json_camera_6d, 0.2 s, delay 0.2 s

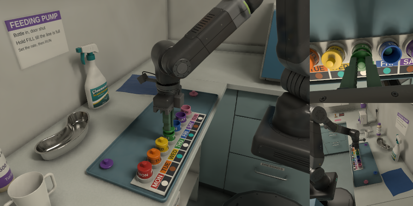R 43 69 726, 4 87 49, 44 -46 78, 13. Camera 1371, -5 -87 -49
{"arm": {"position": [0.043, 0.069, 0.726], "rotation": [-0.899, -0.179, 0.400, 0.435, -0.458, 0.775], "gripper": 0.013}}

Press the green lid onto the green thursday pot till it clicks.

{"arm": {"position": [0.044, 0.074, 0.731], "rotation": [-0.899, -0.180, 0.399, 0.435, -0.457, 0.776], "gripper": 0.011}}
